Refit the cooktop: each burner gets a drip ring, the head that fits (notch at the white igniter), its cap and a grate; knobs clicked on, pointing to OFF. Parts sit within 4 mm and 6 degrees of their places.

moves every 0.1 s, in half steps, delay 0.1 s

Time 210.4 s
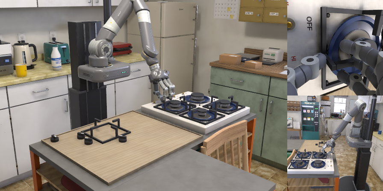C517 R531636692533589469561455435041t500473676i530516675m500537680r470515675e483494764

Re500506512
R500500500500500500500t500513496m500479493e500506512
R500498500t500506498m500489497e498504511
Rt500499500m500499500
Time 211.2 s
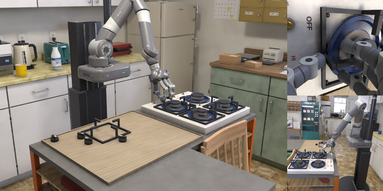C517 R531636692533589470561455435047t500470676i530519675m500541680r470518675e483494765

Rt500488500i500518503m500509499r500519503
Rt500491500i500515502m500504499r500516502
Ri500509501m500498499r500509501
R498502499m500494500r500504501
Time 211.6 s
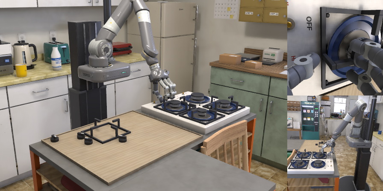C517 R531636692533589469561455435065t500459676i530536678m500547679r470536678e483494765

Rm500493500
R500500500i500502500r500502500
hold
hold
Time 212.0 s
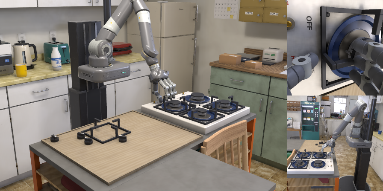C517 R531636692533589469561455435059t500459676i530539678m500541679r470539678e483494765

R500484500m500498499
R498466496
R485454477
R473454459e437446418
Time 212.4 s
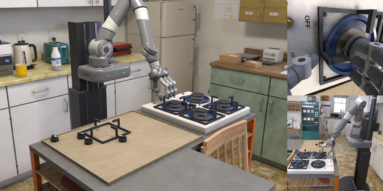C517 R530630690533589469561455435058t500459676i530540678m500539678r470540678e475486757

R464462439e450460427
R455474422e473478444
R448486416e492492458
R443492415499500502500e506498466
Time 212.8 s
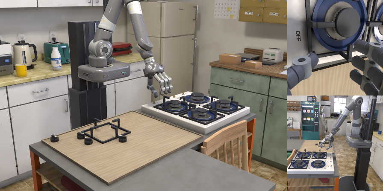C517 R519623672533589470561455435058t500459676i530540678m500539678r470540678e468481743

R440494416e517502468
R438496419e522506467
R435498422501500503500e524508463
R433500425e526512460
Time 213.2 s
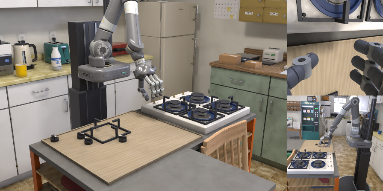C517 R506622656532590470562456435058t500459676i530540678m500539678r470540678e472482735

R429502428e525512457
R424502432e522512450
R419502436e520512447
R416502441e515512444
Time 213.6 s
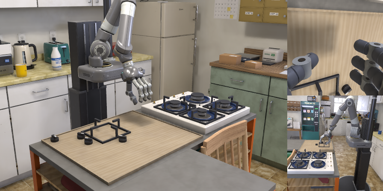C517 R489623641532590470562456435058t500459676i530540678m500539678r470540678e477484724

R415502447499500502500e511514442
R413504451
R409506453
R408506455501502503500
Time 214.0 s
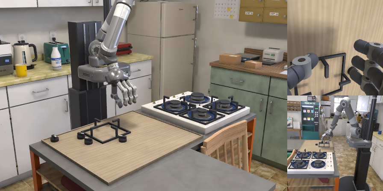C517 R470624630532590470563456436058t500459676i530540678m500539678r470540678e478488710

R407508461e500522430
R407512464e495526425
R411516466499500502500e487528423
R418520470e484530428
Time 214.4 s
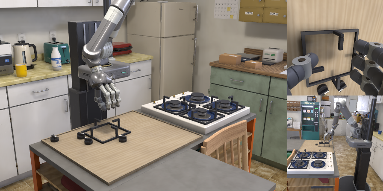C517 R450626622531590470563457435058t500459676i530540678m500539678r470540678e476493693

R440524481
R463526488
R484518495
R497506498
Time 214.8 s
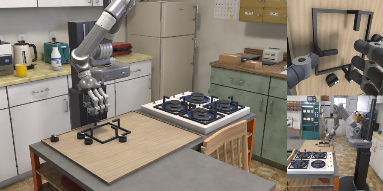C517 R440631619530590470563457435058t500458676i530540678m500539678r470540678e473498683

hold
hold
R500514500
R500528500
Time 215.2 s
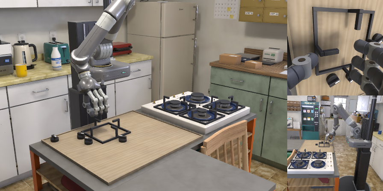C517 R440633619530590470563457435058t500458676i530540678m500539678r470540678e474499682

R498542499
R500548500
R500542500500498500500
R499528502
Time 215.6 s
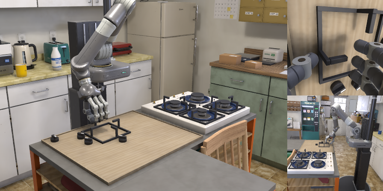C517 R440642619530590470564457436058t500458676i530540678m500539678r470540678e474505674

R499514502
hold
hold
hold
Rt500509500i500492500m500492500r500492500
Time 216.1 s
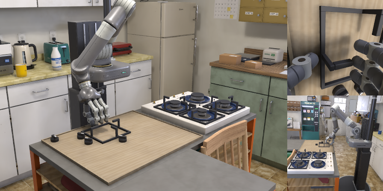C517 R440644619530590470564457436058t500458676i530540678m500539678r470540678e474506673

Rt500512500i500489500m500489500r500488500
Rt500512500i500488500m500498500r500488500
Rt500512500i500489500m500502500r500488500
Rt500504499i500501500m500497500r500500499
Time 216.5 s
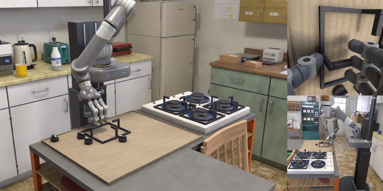C517 R440644619530591470564457436045t500470677i530526678m500538678r470525678e474506673

Rt500510496i500499499m500489498r500499499
Rt500516493i500496498m500483497r500496498
Rt500518493i500493498m500484496r500494498
Rt500520493i500492498m500480496r500492498
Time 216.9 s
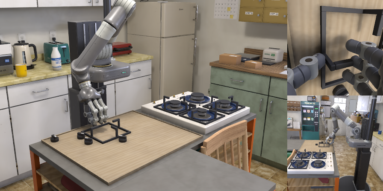C517 R440644619530591470564458436042t500472675i530523676m500537678r470523676e474506673

hold
Rm500479495
Ri500497499m500476494r500497499
Ri500498500r500498500
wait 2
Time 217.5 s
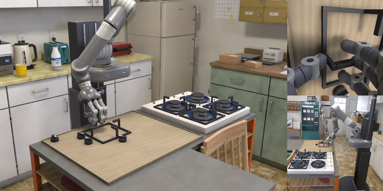C517 R440644619530591470564458436041t500474675i530517675m500538679r470516675e474506673

R500496500
hold
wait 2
R500488500e505496508
R500478500
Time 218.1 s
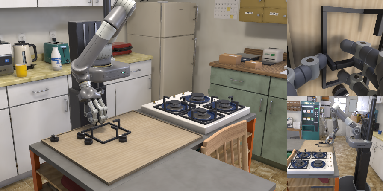C517 R440644619530591470564458436041t500474675i530517675m500538679r470516675e475506674

R502464501
R505450503
R519434511t500517495i500499500m500474493r500499500
R535428519
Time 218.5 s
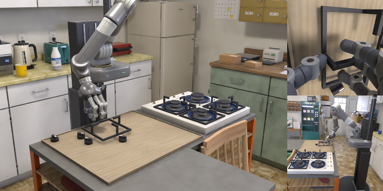C517 R442633620530591471564458435041t500474675i530516675m500539680r470516675e475499683

R555436525e504450588
R568446534e505456594
R576458536e483452595
R579466540e473458589
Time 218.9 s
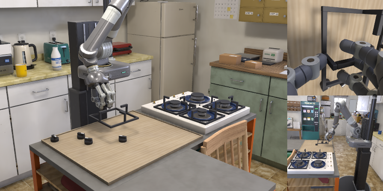C517 R456622626529591471564459436041t500475675i530516675m500539680r470515675e475488704

R576474540e478468580
R579480540e481476572
R578482541
R577484543
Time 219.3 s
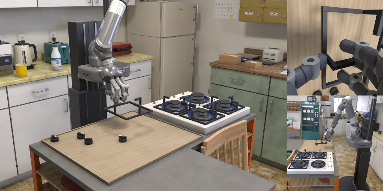C517 R471618634529591471564459435041t500475675i530516675m500539680r470515675e472482721

R578488544499502497500
R581490548
R583490552
R583490556
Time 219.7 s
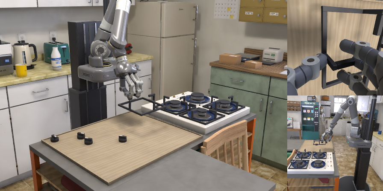C517 R489616644529591471563459434041t500475675i530516675m500539680r470515675e471481734

R585490560
R586490563
R583490563
R580490566
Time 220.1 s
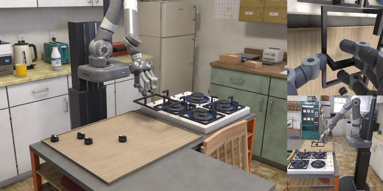C517 R510615659528591471563459434041t500475675i530516675m500539680r470515675e474484750

R579490570
R577490574
R575490574
R572492575t500516495m500473492
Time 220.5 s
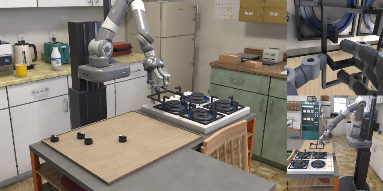C517 R525613673529591471563459435041t500475675i530516675m500539680r470515675e476491768

R571490577
R569492580
R566492581
R552494566t500517495i500499500m500472492r500499500
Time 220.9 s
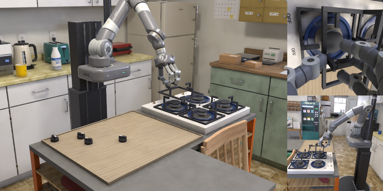C517 R541612690529591471563459435041t500474675i530516675m500539680r470515675e476499784

R533494543
R520496528e495524532
R516498524499502497500e508556558
R514496520t500515495i500501500m500474493r500501500e513570564
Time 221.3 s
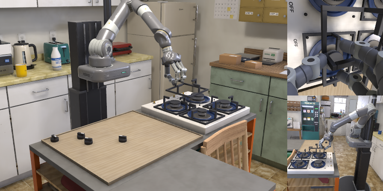C517 R548612699529591471563459434041t500474676i530515675m500539680r470514675e476508793

R509496512m500475493e505544538
Rt500514495e497514512
Rm500473492
R498496499497498498500
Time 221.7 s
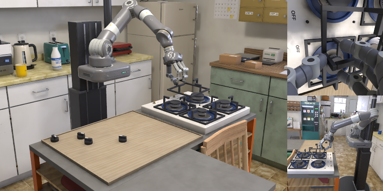C517 R550612701529591471563459434041t500474676i530516675m500539680r470515675e478513797

hold
R498496499498500496500
R498496499
hold
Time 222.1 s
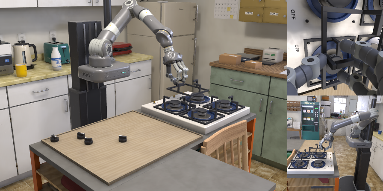C517 R550612701530591470563458434041t500474676i530516675m500538680r470515675e477513798

R499496502497500498500
hold
R500498500
R500498500
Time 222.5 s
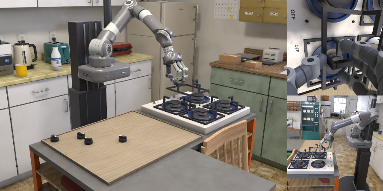C517 R550612702529591470563458435041t500474676i530516675m500538680r470515675e477513798

hold
hold
hold
R500496500
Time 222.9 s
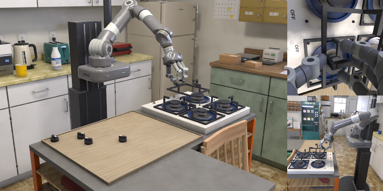C517 R550612702529591470563458435041t500474676i530516675m500538680r470515675e477513798

R500492500
R499480502e499488506
R499464502e500470504
R498452499e498458503
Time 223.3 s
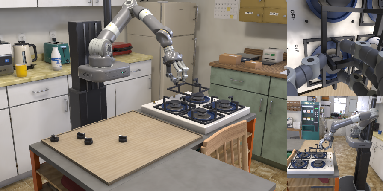C517 R550609702529591470563458435041t500474676i530516675m500538679r470515675e477510798

R498448499e495456501
R499448502e494456503
R499456502e498460503
R500472500e502476501
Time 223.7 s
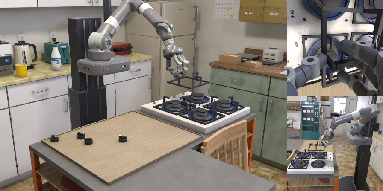C517 R550599702530591470563458435041t500474676i530516675m500538679r470515675e477500798

hold
hold
hold
hold
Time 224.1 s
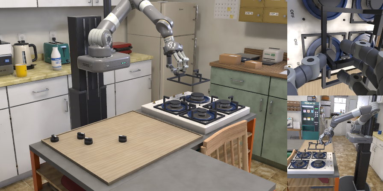C517 R550597702529591470563458435041t500474676i530516675m500538679r470515675e478499798

R497496501
R501496498498498496500
R509496493498492496500
R514496488497488498500
